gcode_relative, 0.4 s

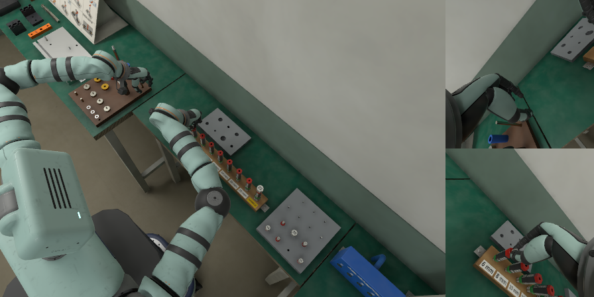R 551 149 918, 1 1 -100, 100 0 1, 0, tips 13 32 105, 14 46 105, 5 38 54. L 520 378 952, 0 0 -100, -100 1 0, 17, tips 13 -19 104, 13 -60 106, 5 -37 62. Base. Camera 245 -326 1836, 31 33 -89, 72 -69 0

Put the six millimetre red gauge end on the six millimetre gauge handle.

T1 G91 G1 X0.5 Y0.7 Z12.0
T2 G91 G1 X0.3 Y0.1 Z-0.2 A0.0 B0.0 C0.0 S17.3
